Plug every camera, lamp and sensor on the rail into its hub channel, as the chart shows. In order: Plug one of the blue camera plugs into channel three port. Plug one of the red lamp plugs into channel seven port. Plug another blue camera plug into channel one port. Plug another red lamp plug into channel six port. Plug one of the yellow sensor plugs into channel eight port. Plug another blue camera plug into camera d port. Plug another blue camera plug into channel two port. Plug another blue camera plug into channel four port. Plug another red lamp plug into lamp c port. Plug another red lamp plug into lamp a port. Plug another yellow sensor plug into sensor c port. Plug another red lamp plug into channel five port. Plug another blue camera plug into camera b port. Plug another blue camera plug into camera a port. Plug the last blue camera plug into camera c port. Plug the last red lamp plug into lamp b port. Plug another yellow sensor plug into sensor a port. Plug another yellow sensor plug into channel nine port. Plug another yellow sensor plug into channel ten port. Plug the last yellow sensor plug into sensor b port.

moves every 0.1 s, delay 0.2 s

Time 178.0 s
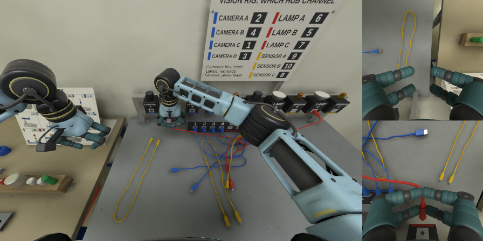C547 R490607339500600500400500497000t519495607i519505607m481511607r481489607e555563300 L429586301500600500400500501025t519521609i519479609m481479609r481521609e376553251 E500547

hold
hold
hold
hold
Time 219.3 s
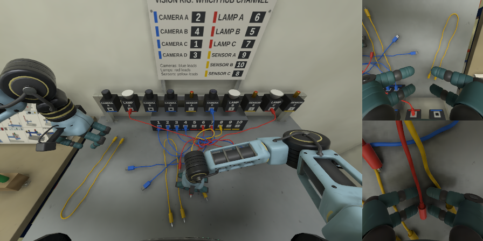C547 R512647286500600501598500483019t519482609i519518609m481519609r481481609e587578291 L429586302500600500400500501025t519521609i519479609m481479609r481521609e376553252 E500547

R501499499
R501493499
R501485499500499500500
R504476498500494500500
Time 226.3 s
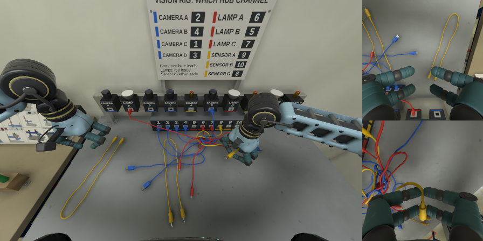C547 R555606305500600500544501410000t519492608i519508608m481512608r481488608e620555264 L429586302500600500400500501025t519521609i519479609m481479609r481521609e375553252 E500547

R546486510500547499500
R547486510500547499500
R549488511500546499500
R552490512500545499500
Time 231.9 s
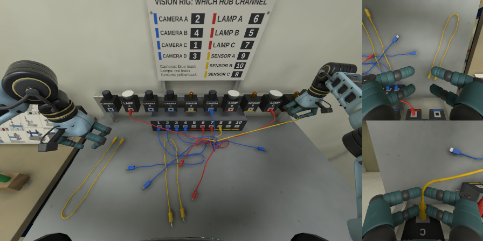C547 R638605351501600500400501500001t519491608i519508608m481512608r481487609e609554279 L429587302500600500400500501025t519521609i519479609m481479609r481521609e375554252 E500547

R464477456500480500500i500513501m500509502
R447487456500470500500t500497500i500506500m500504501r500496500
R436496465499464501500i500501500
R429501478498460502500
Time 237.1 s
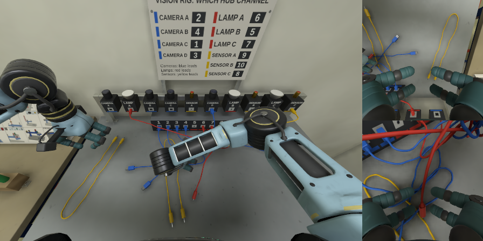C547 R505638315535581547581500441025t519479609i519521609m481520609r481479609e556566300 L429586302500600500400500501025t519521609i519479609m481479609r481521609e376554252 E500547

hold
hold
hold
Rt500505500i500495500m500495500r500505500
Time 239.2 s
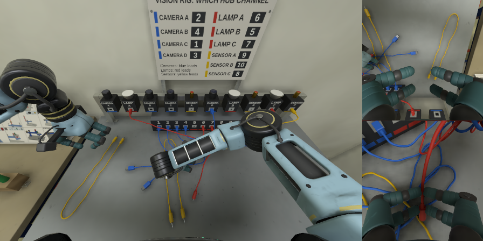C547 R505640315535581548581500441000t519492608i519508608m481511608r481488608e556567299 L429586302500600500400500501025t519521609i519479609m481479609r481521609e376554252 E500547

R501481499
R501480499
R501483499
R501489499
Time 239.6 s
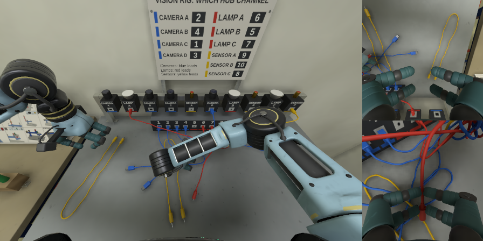C547 R505634314535581548581500441000t519492608i519508608m481511608r481488608e557564300 L429586302500600500400500501025t519521609i519479609m481479609r481521609e376554252 E500547

hold
hold
hold
R500495501497508502500e498491501
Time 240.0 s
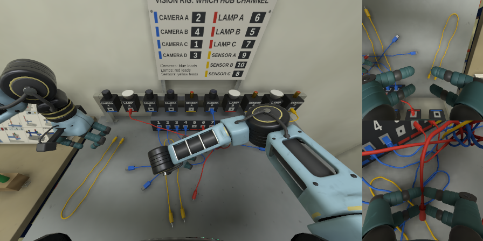C547 R505632314535581548581500441000t519492608i519508608m481511608r481488608e557563300 L429586302500600500400500501025t519521609i519479609m481479609r481521609e376554252 E500547

R500489502494516506500e499489501
R499482504490526511500e506492501
R500478505488533515500e512491501
R500476505487538518500e516489501
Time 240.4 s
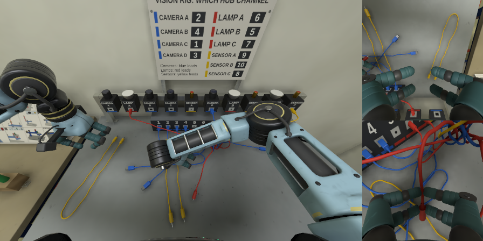C547 R505629315537585536570500428000t519492608i519508608m481511608r481488608e558560300 L429586302500600500400500501025t519521609i519479609m481479609r481521609e376554252 E500547

R500475506489540520500 Le501498500
R501477508492541519500
R503480510496542517500
R505487513498544514500
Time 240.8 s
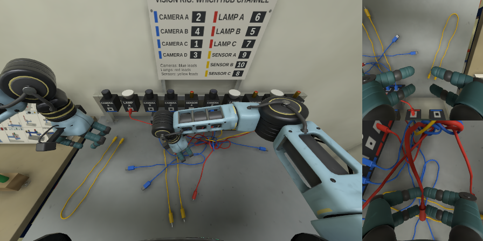C547 R504621317526596508528500404000t519492608i519508608m481511608r481488608e565558300 L429586302500600500400500501025t519521609i519479609m481479609r481521609e376554252 E500547

R506491515500545511500
R507493517501545508500
R507494517502545507500t500512490
R507494517504545506500
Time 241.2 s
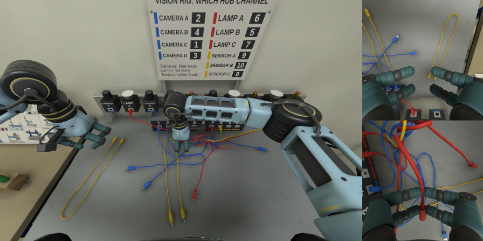C547 R505617322513599496474500404000t519492608i519508608m481511608r481488608e571559299 L429587301500600500400500501025t519521609i519479609m481479609r481521609e376554252 E500547

R507495517505545506500
R508496518505546505500
R510498520505546504500
R515502525505546503500
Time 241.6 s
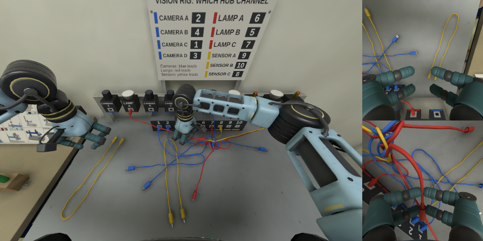C547 R507615329503600497426500433000t519492608i519507608m481511608r481488608e575560299 L429587301500600500400500501025t519521609i519479609m481479609r481521609e376554252 E500547

R519509529505544503500
R524524530505540502500e509517496
R527538527504533501500
R524547517502521500500
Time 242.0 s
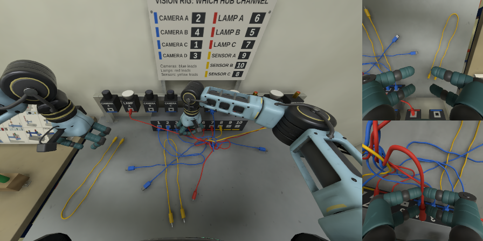C547 R513618339499600501402500482000t519492608i519507608m481511608r481488608e579562298 L429587301500600500400500501025t519521609i519479609m481479609r481521609e376554252 E500547

R517548507
R510538501
R505526498
R502513498
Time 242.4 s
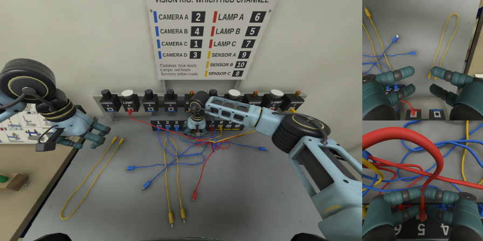C547 R519634343500600502400500501000t519492608i519507608m481511608r481488608e580569296 L429586301500600500400500501025t519521609i519479609m481479609r481521609e375553251 E500547

R502506498
hold
hold
hold
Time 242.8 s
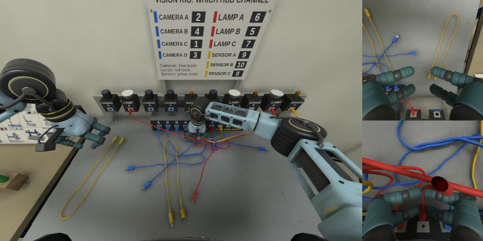C547 R520638343500600503400500500000t519492608i519507608m481511608r481488608e580571295 L429586301500600500400500501025t519521609i519479609m481479609r481521609e376553252 E500547

R500500505
R499501511
R499500512
R500500510501500500500
R501499508
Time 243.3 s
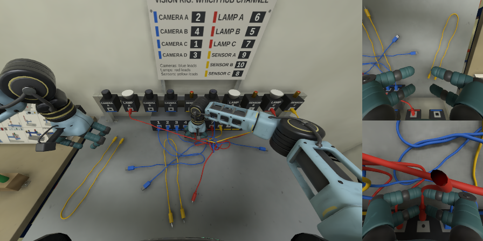C547 R520638346500600503400500500000t519492608i519507608m481511608r481488608e578571296 L429586301500600500400500501025t519521609i519479609m481479609r481521609e376553252 E500547

R501499507
R501499504
hold
hold
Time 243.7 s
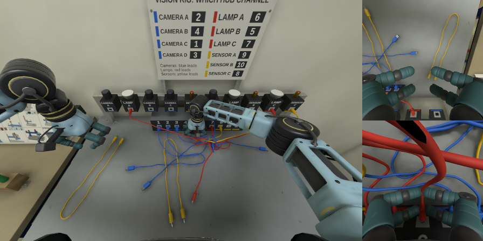C547 R519638349500600503400500500000t519492608i519507608m481511608r481488608e576571297 L429586301500600500400500501025t519521609i519479609m481479609r481521609e376553252 E500547

R501500503
R501500505
R501500508
R501500510
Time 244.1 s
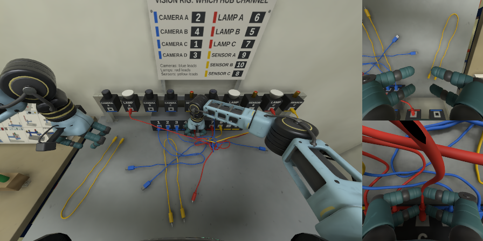C547 R519638350500600504400500500000t519492608i519507608m481511608r481488608e575571297 L429586302500600500400500501025t519521609i519479609m481479609r481521609e376554252 E500547

hold
hold
hold
hold
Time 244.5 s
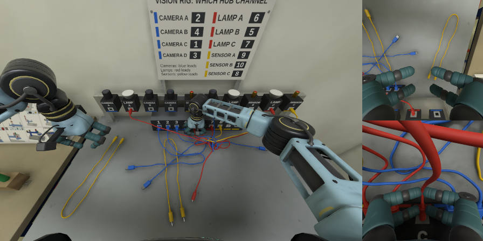C547 R519638352500600504400500500000t519492608i519507608m481511608r481488608e574571298 L429586302500600500400500501025t519521609i519479609m481479609r481521609e376554253 E500547

hold
Re497492502
Re496487504
R501500503t500510492i500486488m500485488r500515488
R502500500t500501497i500497495m500495495r500506495
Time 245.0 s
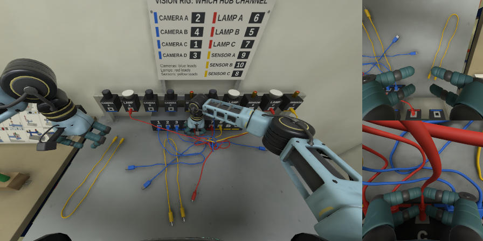C547 R519638352500600504400500500000t519492608i519507608m481511608r481488608e574569299 L429586302500600500400500501025t519521609i519479609m481479609r481521609e376554253 E500547

R501493496t500490500i500509500m500506500r500495500
R501483490t500488501i500513501m500509501r500492501
R498465484t500487502i500514502m500510501r500491501
R494447480499500500500t500494501i500508502m500506501r500494501e511474500
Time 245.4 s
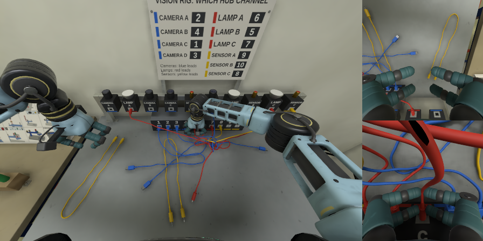C547 R519637351500600504400500500007t519487608i519511607m481514608r481486608e576566298 L429586302500600500400500501025t519521609i519479609m481479609r481521609e376554252 E500547

R492437476498501500500i500503501r500498501e509470500
R492435471498502500500t500501500
R497444461497505500500
R503455448497508500500
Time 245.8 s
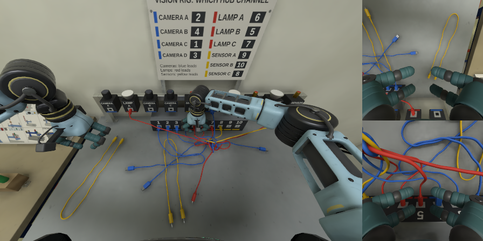C547 R517619344500600504400500501026t519479609i519521609m481521609r481479609e580557297 L429586301500600500400500501025t519521609i519479609m481479609r481521609e375553252 E500547

R509469448497510500500
R513480459498509500500
R514488471498507500500e517484491
R513491476498505499500e512456488
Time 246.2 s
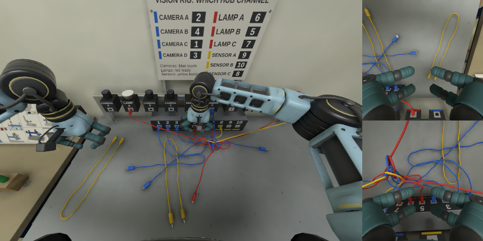C547 R518604327499600502401499510025t519480609i519521609m481521609r481480609e589552294 L429586301500600500400500501025t519521609i519479609m481479609r481521609e376553252 E500547

R514492478498505499500e506426480
R521491480498507500500e506424473
R540492482499512500500e519442464
R558494484499515500500e534467458
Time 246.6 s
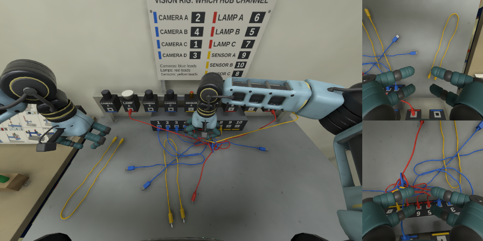C547 R522601319500600501401500516025t519480609i519521609m481521609r481480609e592532288 L429586301500600500400500501025t519521609i519479609m481479609r481521609e375553251 E500547

R570498487499516500500e545490456
R574501490499515501500e548507455
R573503492499515500500e549524456
R572503493499515500500e547541456
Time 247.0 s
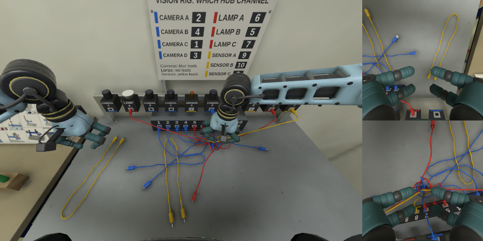C547 R542600314500600501406499533025t519480609i519521609m481521609r481480609e607525272 L429586302500600500400500501025t519521609i519479609m481479609r481521609e376553252 E500547

R572503493499515499500e542551455
R574504493499515498500
R575504493499516498500
R574503493499516498500
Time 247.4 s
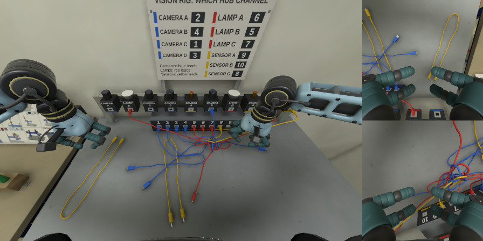C547 R567600313498600501413498549025t519480609i519521609m481521609r481480609e623541255 L429586302500600500400500501025t519521609i519479609m481479609r481521609e375554252 E500547

R573503493499515498500
R572503493499515498500
R568503493499514498500
R561503493500513498500
